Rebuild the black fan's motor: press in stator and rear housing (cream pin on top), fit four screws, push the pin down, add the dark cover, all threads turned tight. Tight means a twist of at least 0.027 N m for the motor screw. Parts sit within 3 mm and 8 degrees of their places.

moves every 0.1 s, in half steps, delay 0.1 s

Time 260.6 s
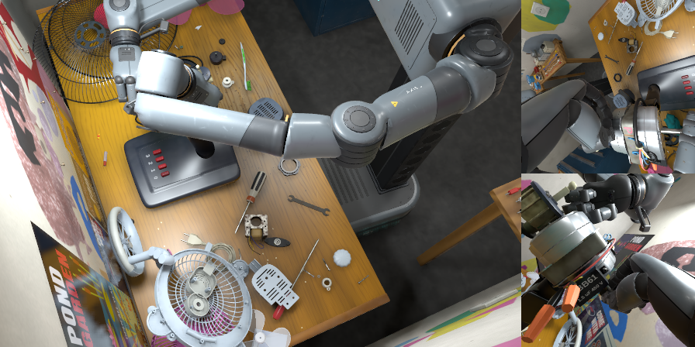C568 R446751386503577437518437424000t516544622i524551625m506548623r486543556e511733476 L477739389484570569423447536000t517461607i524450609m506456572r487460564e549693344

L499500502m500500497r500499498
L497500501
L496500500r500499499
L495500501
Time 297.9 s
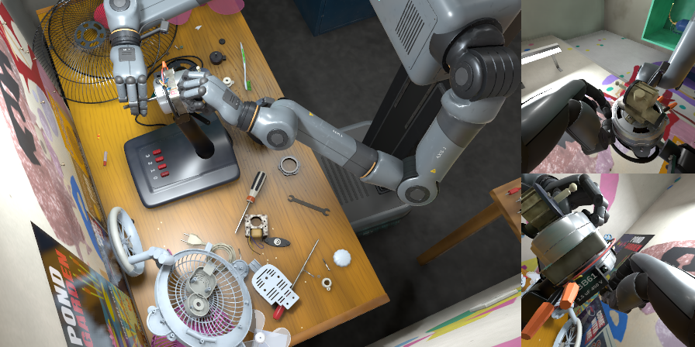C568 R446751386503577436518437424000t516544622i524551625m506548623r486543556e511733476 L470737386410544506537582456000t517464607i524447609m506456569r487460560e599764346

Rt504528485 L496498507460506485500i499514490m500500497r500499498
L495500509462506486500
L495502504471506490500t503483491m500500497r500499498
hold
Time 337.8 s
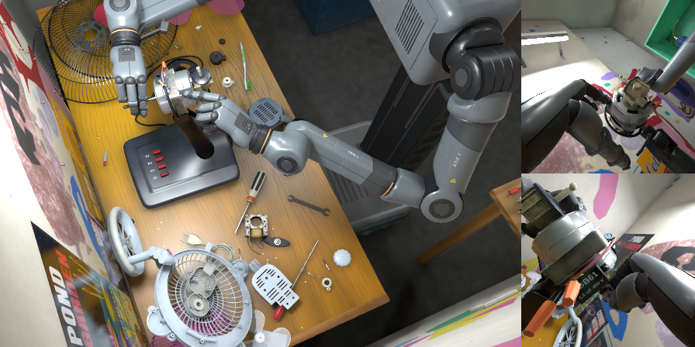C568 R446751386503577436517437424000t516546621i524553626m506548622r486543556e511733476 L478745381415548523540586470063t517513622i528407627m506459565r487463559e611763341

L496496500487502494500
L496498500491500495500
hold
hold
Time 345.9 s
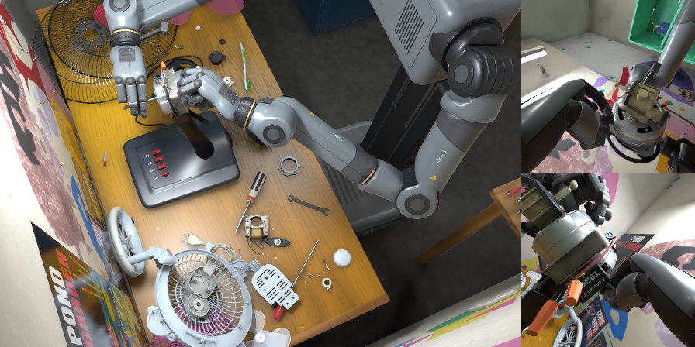C568 R446751386503577436517437424000t516548621i524553626m506548623r486543556e511733476 L469736387412547507538579452000t514453604i524452608m506455563r486457556e598762344

Lt506489493i499515488
Lt505489492
hold
Lt505491494i499513489
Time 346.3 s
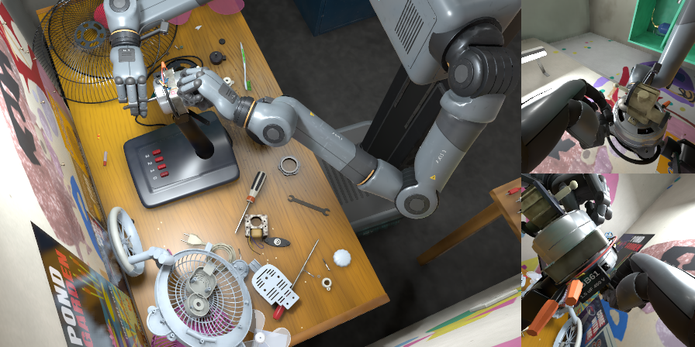C568 R446751386503577436517437424000t516548621i524553626m506548623r486543556e511733476 L469736388412547508538579452000t514450602i524454607m506455563r486457556e598762344

L502504497497500498500t504495497i500509492m500499498r500499499
L501506498477502491500t503500500i500505496r500499498
L501510498455506485500t502504502i500501499m500499497r500499498
L500510496462504486500t501507503i500498501m500500499
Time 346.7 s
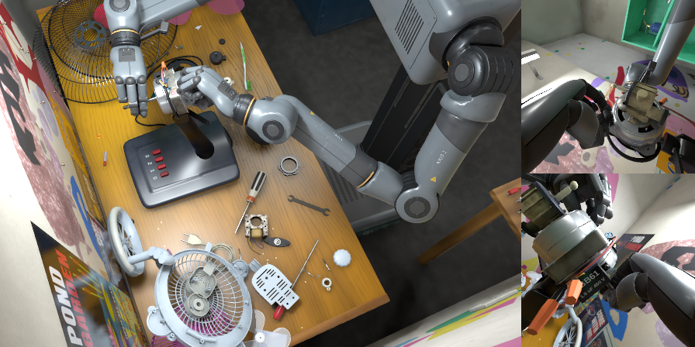C568 R446751386503577436517437424000t516548621i524553626m506548623r486543556e511733476 L469736388415552501541568439000t513452603i524453607m506454561r486457555e595755335

Ri499484494 Lt501506503m500501503r500501502
Lt501505502i500499500m500502505r500501504
Ri499483493 Lm500501505r500502505
Lt501503501m500501504r500501504
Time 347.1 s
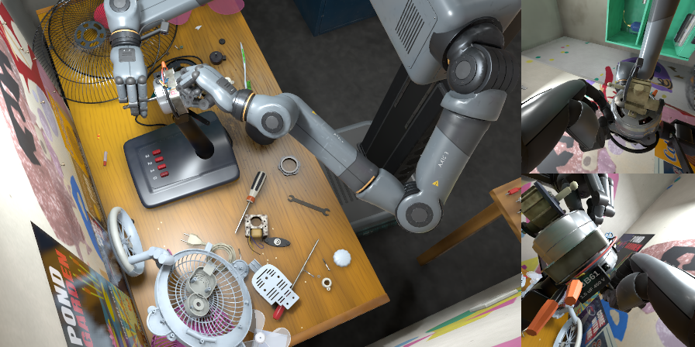C568 R446751386503577436517437424000t516548621i524554626m506548623r486543556e511733476 L470736387416554498542563434000t513457605i524450608m506456565r487458558e593751332

Lt501503501i500499500m500500503
L497508498498500499500t501507501i501494501m500500504r500501504
Ri499484494 Lt500512501i501488502m500500506r500501505
L500506500t501511502i501488503m500500506r500501505
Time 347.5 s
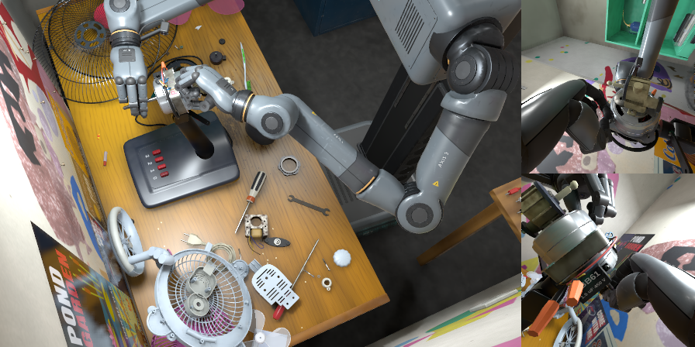C568 R446751386503577436518437424000t516548621i524554626m506549623r486543556e511733476 L469737386416555497543562434000t514464605i525445607m506456571r487459563e593751331

L501502503513500501500i501490502r500500504
Ri499483493 L499500502537498504500t502502501m500500502r500500502
R499500506 L499500497556496508500t501499500i500497501
L501502494561496511500i500501501
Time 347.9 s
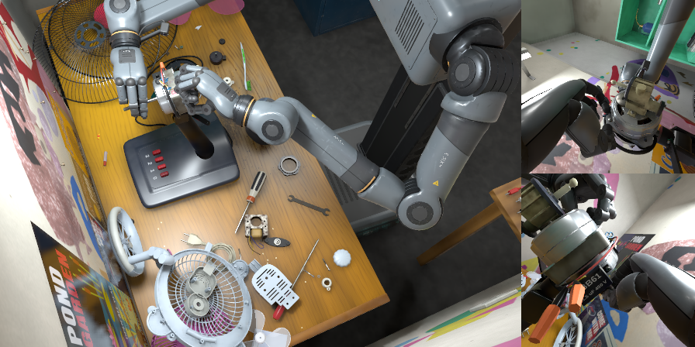C568 R446752386503577436518437424000t516548621i524554626m506549623r486543556e511733476 L469737387415552509542577452008t516470607i526436609m506456575r487460567e597759339

L501500494548498510500t501499500i500502500
R500498500 L502500497523498505500t501499500i500503499
hold
R501498498 L501500498
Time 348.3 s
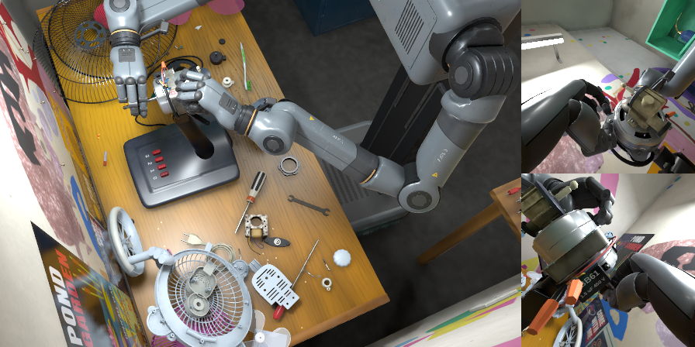C568 R446752386503577436517437424000t516548621i524554626m506549623r486543556e511733476 L470737386413545519539587470005t516469607i525438609m506456575r487460567e600766349

Lt501499501i500501500
L506498501498500499500
L517494503494502499500
Ri499484494 L523490500485504498500t500499500
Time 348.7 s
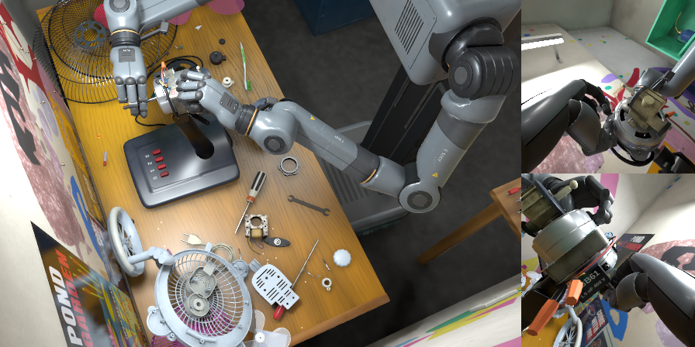C568 R446752386503577436517437424000t516548621i524554626m506549623r486543556e512733476 L471737386413546518539586468004t517468608i525439609m506456575r487460567e601765347

L524488498473504495500
Ri499483493 L520490498474504496500
L510494499487502499500
hold
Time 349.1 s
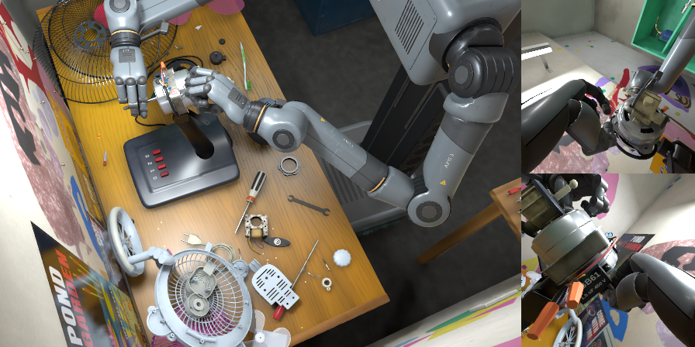C568 R446751386503577436517437424000t516548621i524554626m506549623r486543556e511733476 L475735385415550513540580455004t517468608i525439609m506456575r487460567e602759338

hold
Ri499484494
Li500500501
Ri499483493 Lt500504505i501495507
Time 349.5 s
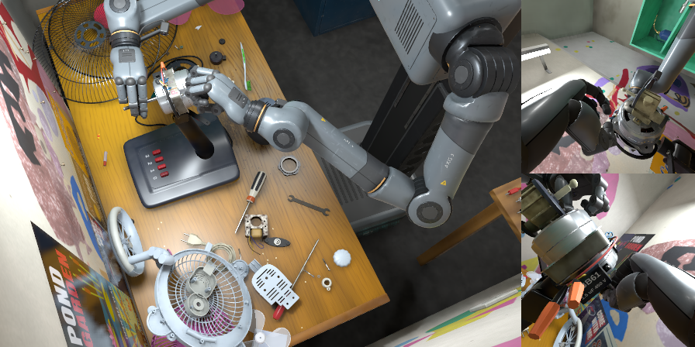C568 R446751386503577436518437424000t516548621i524554626m506549623r486543556e511733476 L475735385415550513540580454004t517468608i525439609m506456575r487460567e602759338

Lt499517513i501480515
Lt499532515i503465514
Lt500536509i503465506
Ri499484494 Lt501527501i502478499
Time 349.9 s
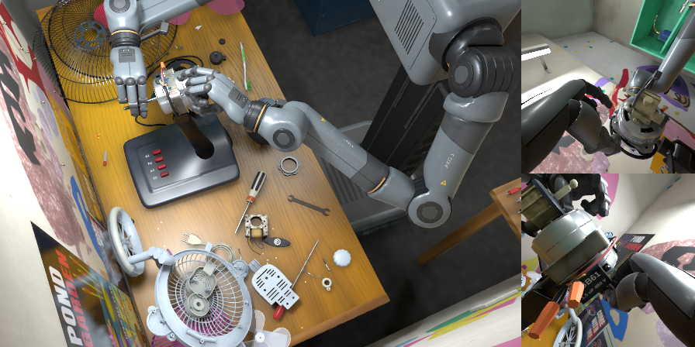C568 R446752386503577436518437424000t516548620i524554626m506549623r486543556e511733476 L475735386415550513540580454052t516499624i528404626m506456575r487460567e602759338

Lt501514498i501491498
Rt503524485m500490494
hold
Lt500496501i500501500
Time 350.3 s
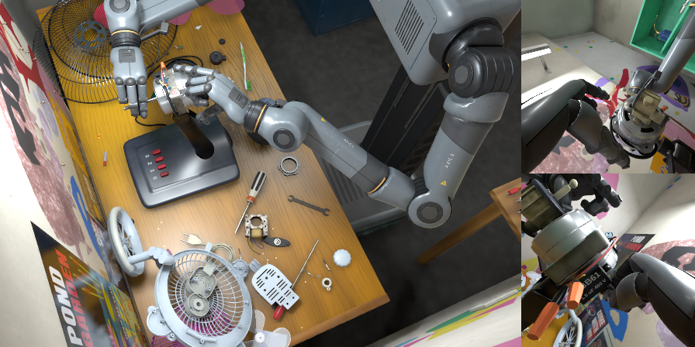C568 R446751386503577436517437424000t516548620i524554626m506548623r486543556e511733476 L475735385415550513540580455070t517512622i529395624m506456575r487460567e602759338

Rt503525485 Lt500488501i499506501
Lt500483501i499511501
Lt500486501i499514501
Rm500489494 Lt500488500i499512500
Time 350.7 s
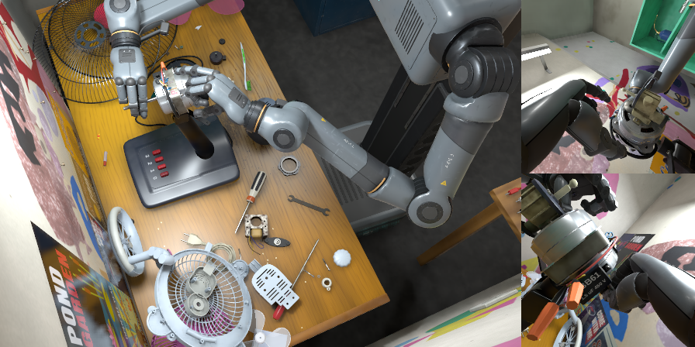C568 R446751386503577436517437424000t516548620i524554626m506548622r486543556e511733476 L475735385415550513540580455048t517496624i528407625m506456575r487460567e602759338

Lt500487500i499511500
Lt500489500i499511500
Lt500490500i499511500
Lt500492500i499512500
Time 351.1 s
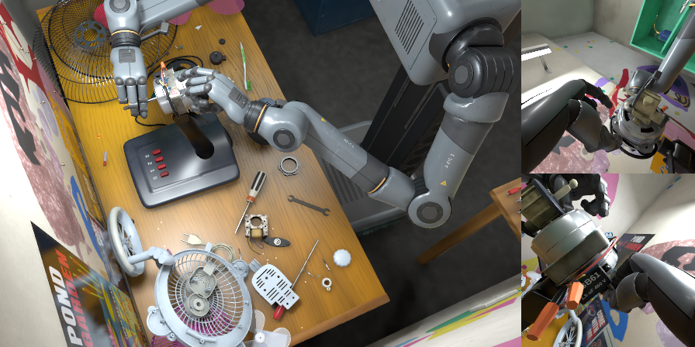C568 R446751386503577436517437424000t516548620i524554626m506548623r486543556e511733476 L475735385415550513540580455027t517482624i526421625m506456575r487460567e602759338

Lt500494500i499512500
Lt500492500i499513500
Lt500491500i500506500
Rt503526486 Lt500497500i500504500
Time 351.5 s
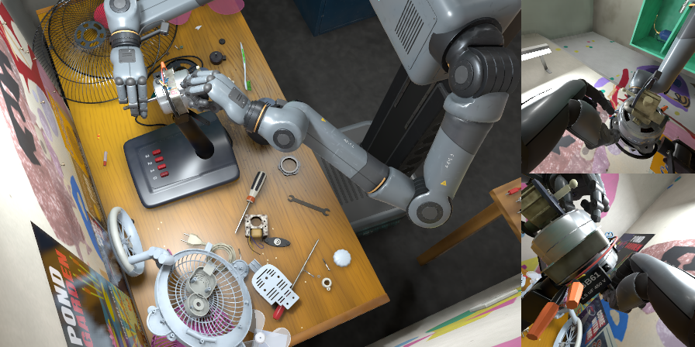C568 R446751386503577436517437424000t516548620i524554626m506548623r486543556e511733476 L475735385415550513540580455011t517473624i525436625m506456575r487460567e602759338

Lt500493498i499511497m500500499r500500499
Lt500498500i500503500m500500501r500501500
Ri499483493 Lt500493498i499507498m500500499r500500499
Lt500502501i501497501m500500501r500500501
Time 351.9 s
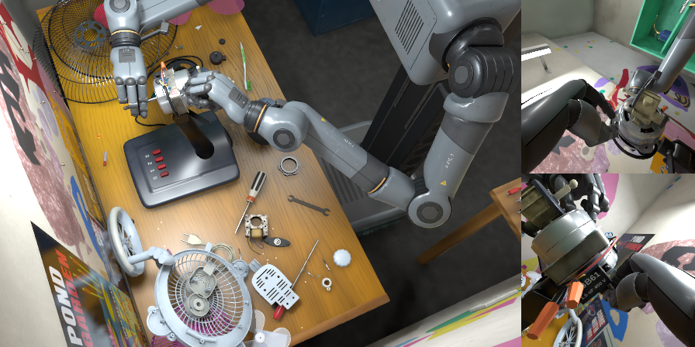C568 R446751386503577436517437424000t516548621i524554626m506548623r486543556e511733476 L475735386415550513540580455002t517468623i524442624m506456575r487460566e602759338

Lt500501501
Ri499484494
hold
Ri499483493 Lt500499500
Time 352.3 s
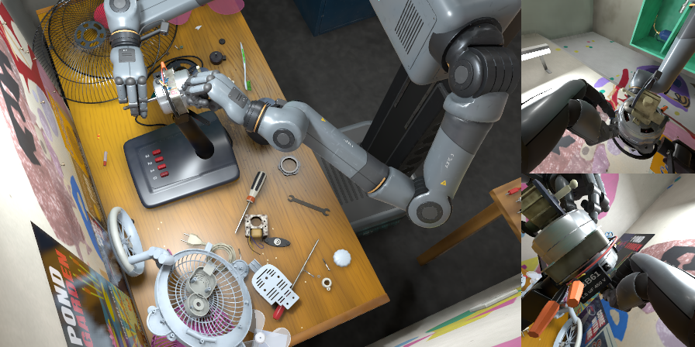C568 R446752386503577436517437424000t516548621i524554626m506548623r486543556e512733476 L475735386415550513540580454005t517469624i525440625m506456575r487460567e602759338

hold
L497500501
Ri499484494 L493504500502500501500
L492506502
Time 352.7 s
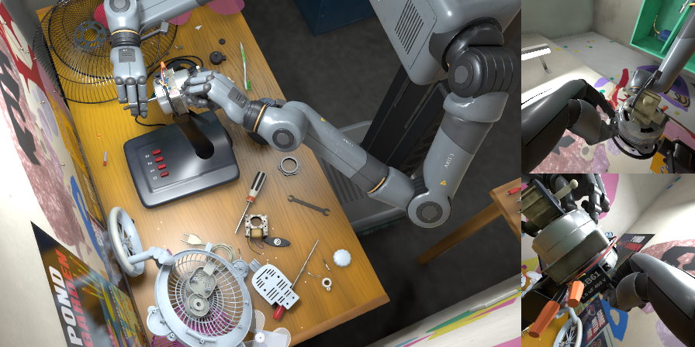C568 R446752386503577436517437424000t516548621i524554626m506549623r486543556e512733476 L474735386414550513540580455004t517468624i525439625m506456575r487460567e602759338

Ri499483493 L495502501
hold
hold
hold
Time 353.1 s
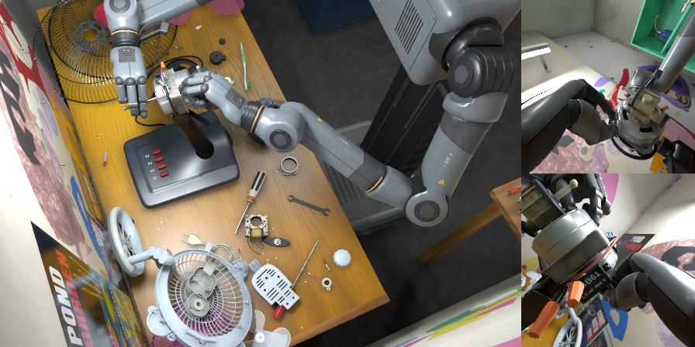C568 R446752386503577436517437424000t516548621i524554626m506549623r486543556e512733476 L473736386414550513540580455004t517468624i525439625m506456575r487460567e601760339

Ri499484494 L501502498510498503500t500495500i500504500
L498504499516496505500t500494500i500505500
Lt500494500i500505500
Ri499482493 Lt500494500i500500499
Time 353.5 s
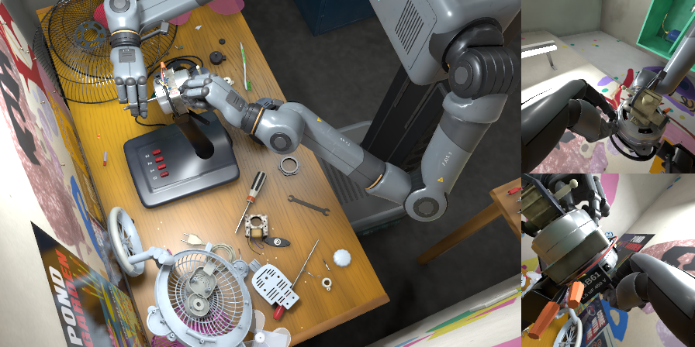C568 R446751386503577436517437424000t516548621i524554626m506549623r486543556e511733476 L473736386413547515539584462000t517464624i524443625m506456575r487460567e602763343

L498500499502500501500i500502499
Lt502479491i498521490m500500498r500500498
L497500501t506462477i497538476m500500497r500500497
Rt504526485i499483493 Lt507461475i497540473m500500497r500500497
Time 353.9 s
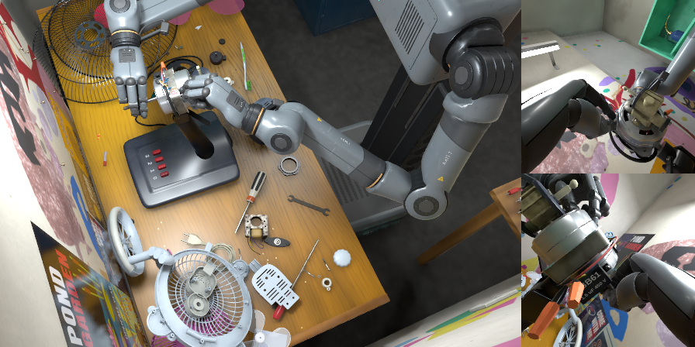C568 R446751386503577436517437424000t516548621i524554626m506548623r486543556e511733476 L474735385413546516538584462000t515454621i524451622m506456574r487460565e603763344

Lt508469480i498531478m500500497r500500497
Lt508479487i499517488m500500497r500500497
Lt504512507i501485510m500501503r500500503
Ri499484494
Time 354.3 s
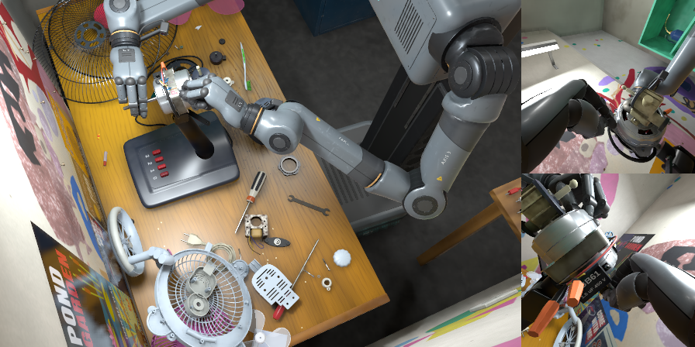C568 R446752386503577436517437424000t516548621i524554626m506549623r486543556e512733476 L473736386413546516538584462000t513447618i523460619m506455572r487460563e602763344

L500500500498500499500t504511506i501490506
L497500505487502494500t506497499i500504498m500501500r500499500
Ri499483493 L495498509475504492500t509477486i498523483m500500497r500500497
R498498503 L494498510468506490500t513462471i498537466r500500497
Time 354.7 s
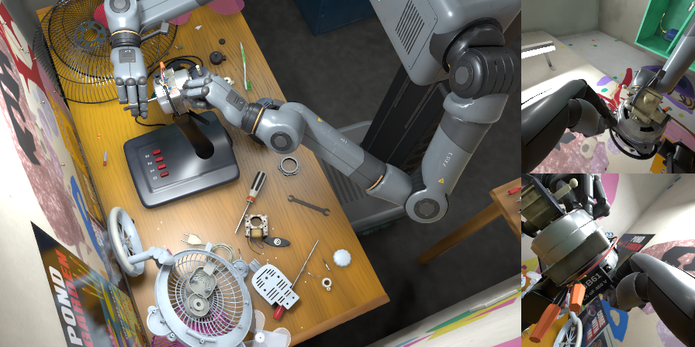C568 R446752385503577436518437424000t516548621i524554626m506548623r486543556e511733476 L473736385415550512540579454000t512449619i523461619m506456574r487459565e601759338

L498496508467506489500t513463471m500500497r500500497
R500498504 L500496507467506489500t512467475i498527474m500500497r500500497
L500496504470506489500t512473480i499519481m500500498r500500497
R499498502 L500496500481502493500t510480486i499510490m500499498r500500497
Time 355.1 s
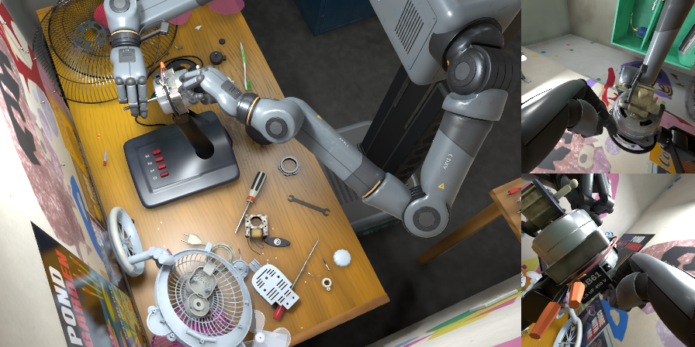C568 R446752386503577436518437424000t516549621i524554626m506549623r486543556e512733476 L472736387419558503543563435000t512440613i522474611m506451571r487460561e595745326

L501498498t508488493i500505496m500499498r500500497
Lt506496498i500501500m500499498r500499497
Lt504503502i500496503m500499497r500499497
R500498500 Lt503507503i501492505m500499498
